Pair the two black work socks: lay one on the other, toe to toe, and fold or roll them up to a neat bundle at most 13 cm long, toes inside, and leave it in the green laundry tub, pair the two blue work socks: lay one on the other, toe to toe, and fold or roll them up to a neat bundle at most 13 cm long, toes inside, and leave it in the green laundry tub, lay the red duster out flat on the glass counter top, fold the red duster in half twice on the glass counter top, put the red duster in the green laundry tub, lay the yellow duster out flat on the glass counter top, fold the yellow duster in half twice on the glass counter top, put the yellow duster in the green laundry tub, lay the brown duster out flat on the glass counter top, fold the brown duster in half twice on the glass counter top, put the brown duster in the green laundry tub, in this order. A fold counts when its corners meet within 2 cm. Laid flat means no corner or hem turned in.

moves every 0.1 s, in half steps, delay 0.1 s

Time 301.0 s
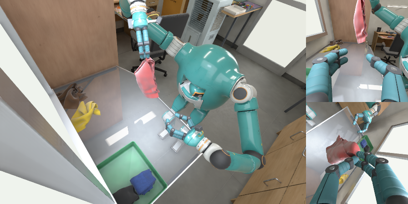C551 R501583376522577440501438421000t500495644i512506646m488499645e478583470 L538635334433510574574500567044t500531646i512470646m488470646e642665305

hold
hold
hold
hold
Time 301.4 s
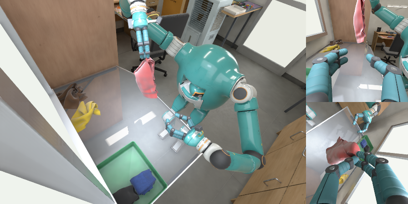C551 R501583376522577440501438421000t500495644i512506646m488499645e478583470 L538635334433510574574500567044t500531646i512470646m488470646e642664305

hold
hold
hold
hold
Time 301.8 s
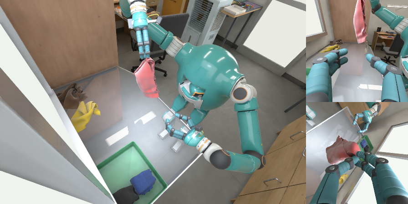C551 R501583376522577440501438421000t500495644i512506646m488499645e478583470 L538635334433510574574500567044t500531646i512470646m488470646e642664305

hold
hold
hold
hold
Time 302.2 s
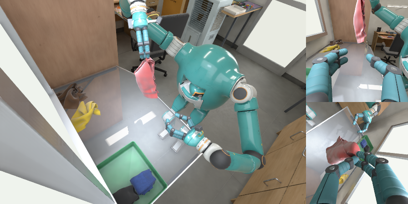C551 R501583376522577440501438421000t500495644i512506646m488499645e478583470 L538635334433510574574500567044t500531646i512470646m488470646e642664305

hold
hold
hold
hold
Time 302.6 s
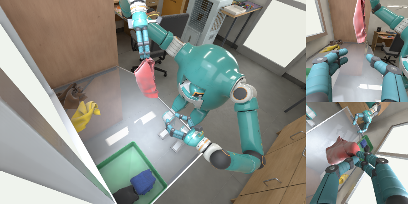C551 R501583376522577440501438421000t500495644i512506646m488499645e478583470 L538635334433510574574500567044t500531646i512470646m488470646e642664305

hold
hold
hold
hold
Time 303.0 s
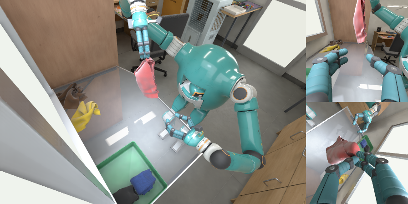C551 R501583376522577440501438421000t500495644i512506646m488499645e478583470 L538635334433510574574500567044t500531646i512470646m488470646e642664305

hold
hold
L494498514t500495500i500505500m500505500
L489498528500496503500
L486498540500494503500t500495500i500505500m500505500
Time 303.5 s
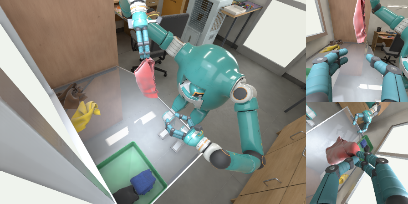C551 R501583376522577440501438421000t500495644i512506646m488499645e478583470 L537635336433510574574500567040t500529646i512472646m488472646e641665305

L483500545500492503500t500499500i500501500m500501500
L480498551500490503500t500494498i500504499m500504499
L480498554500490503500t500498500i500502500m500502500e499494499
L482496552500492503500t500495499i500503499m500503499e496490496
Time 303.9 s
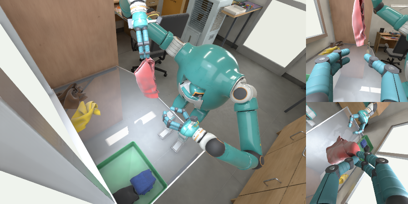C551 R501583376522577440501438421000t500495644i512506646m488499645e478583470 L534634345429509570570501571033t500525645i512475646m488475646e641666305

L483498548500492503500t500501501i500500501m500500501e491490494
L485500541500492503500e491494494
L490498533500494503500e493492496
L496498518e497494497
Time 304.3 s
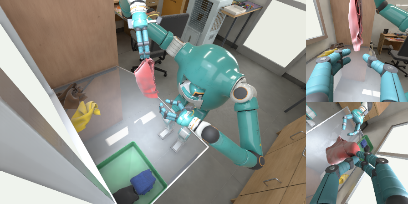C551 R501583376522577440501438421000t500495644i512506646m488499645e478583470 L529634356424507565565503576030t500523645i512476647m488477647e639663304

Le499498499
hold
hold
hold
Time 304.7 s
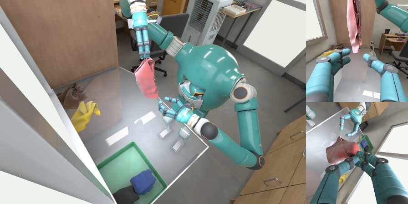C551 R501583376522577440501438421000t500495644i512506646m488499645e478583470 L529634357424507564565503576030t500524646i512476647m488477647e639663303

L492500506
L483502514
L477504520
L475504523
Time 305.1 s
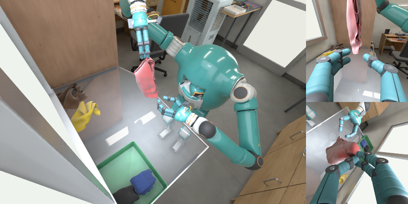C551 R501583376522577440501438421000t500495644i512506646m488499645e478583470 L527634359424507564565503576030t500524646i512476647m488477647e637663303

L472502526
L473504524
L476504521
L483502517
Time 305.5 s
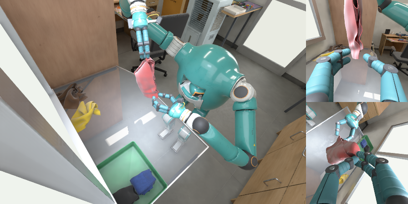C551 R501583376522577440501438421000t500495644i512506646m488499645e478583470 L520635365424507564565503576030t500524646i512476647m488477647e628663303

L490500510
L497500503
hold
hold
Lt500496500i500505500m500505500
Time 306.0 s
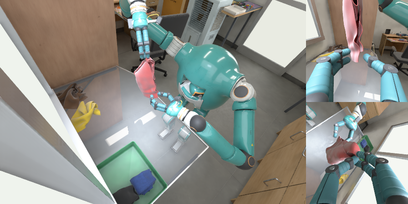C551 R501583376522577440501438421000t500495644i512506646m488499645e478583470 L519635366424507564565503576030t500524646i512476647m488477647e626663303

Lt500495500i500506500m500506500
L499500501t500495500i500506500m500506500
Lt500495500i500506500m500506500
Lt500495500i500506500m500506500
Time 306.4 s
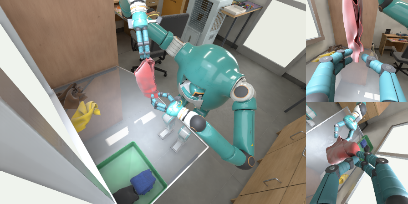C551 R501583376522577440501438421000t500495644i512506646m488499645e478583470 L519635367424507564565503576018t500518646i512483647m488483647e626663303

Lt500495500i500506500m500506500
Lt500495500i500506500m500506500
Lt500495500i500506500m500506500
Lt500495500i500506500m500506500
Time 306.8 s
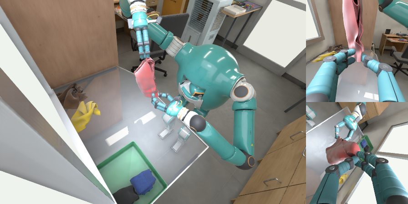C551 R501583376522577440501438421000t500495644i512506646m488499645e478583470 L519635367424507564565503576006t500512646i512489647m488489647e626663303

Lt500495500i500506499m500506499
Lt500495500i500507499m500506499
Lt500495500i500506500m500506500
Lt500494500
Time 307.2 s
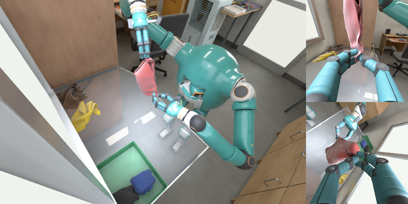C551 R501583376522577440501438421000t500495644i512506646m488499645e478583470 L519635367424507564565503576000t500508646i512495647m488495647e626663303

Lt500494498i500505498m500505498
Lt500484492i500513494m500513494
Lt500476486i500520490m500519490
Lt500474484i500522488m500521488
Lm500520489
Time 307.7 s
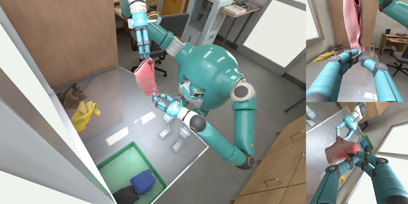C551 R501583376522577440501438421000t500495644i512506646m488499645e478583470 L519635367424507564565503576000t500506646i512497648m488497647e626663303

hold
hold
L499500501
hold
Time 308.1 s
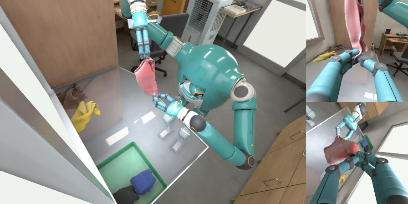C551 R501583376522577440501438421000t500495644i512506646m488499645e478583470 L519635367424507564565503576000t500505646i512498647m488498647e626663303

hold
hold
hold
hold
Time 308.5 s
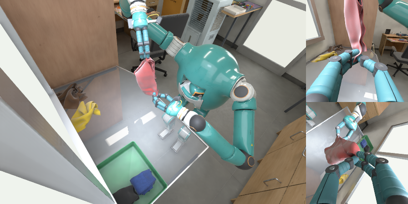C551 R501583376522577440501438421000t500495644i512506646m488499645e478583470 L519635367424507564565503576000t500505646i512498647m488498647e626663303

hold
hold
R497498503500502497500 L506500491503498494500
R494496506501506493500 L511500483506498489500
R492496511501508487500 L517498477507496484500
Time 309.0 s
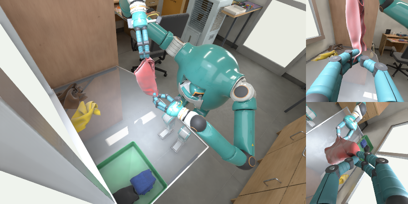C551 R501583377522576440499438421000t500495644i512506646m488499645e478583470 L519635366423508564564501577000t500505646i512498647m488498647e627662303

R490498513501510487500 L520496474508496480500
R489502517503510486500 L525492469510496479500
R486504520503512483500i500482491 L527490462510494476500
R485508524501512482500 L530486456511494472500
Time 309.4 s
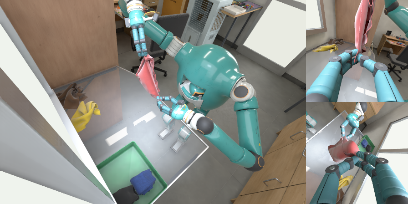C551 R499584380526575439485441421000t500495644i512506646m488499645e478585474 L525633358423516562560484579000t500505646i512498647m488499647e634655300

R480512528501514482500t500520488 L531480452513494470500e541450484
R482524530503514480500 L532468448514494472500t500476486
R485534530504514479500 L531458446513492470500
R487542530506514477500 L530452448513492467500
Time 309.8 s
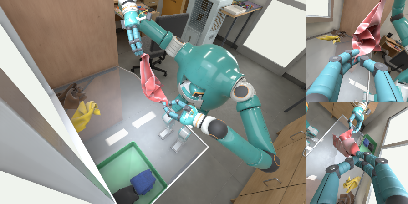C551 R495587386530572437470445422000t500496644i512505646m488499645e478588481 L531628349424525560552466579000t500505646i512498647m488499647e641647297

R490548527503516477500 L528444449514494466500
R493552521503516477500 L522438455515494467500
R499556516503516477500 L517434460515492467500
R504556510504516476500 L513436465514492466500
